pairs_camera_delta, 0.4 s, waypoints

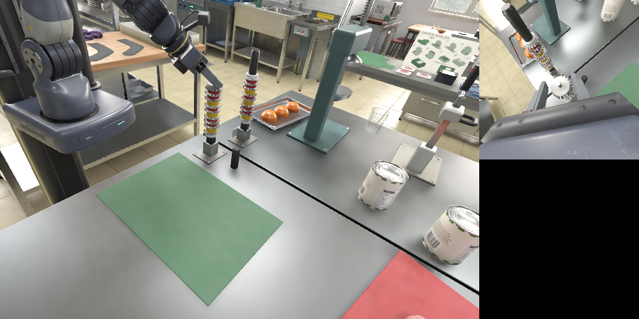R -69 -215 699, 57 44 69, 40 59 -70, 47. Base. Camera 512, 11 -79 -61

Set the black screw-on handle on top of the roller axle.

position x=-10 y=-2 z=-8 rotation rx=-0.1 ry=+0.0 rz=+0.0 | base forward=+0 left=+0 turn_left=+0.0
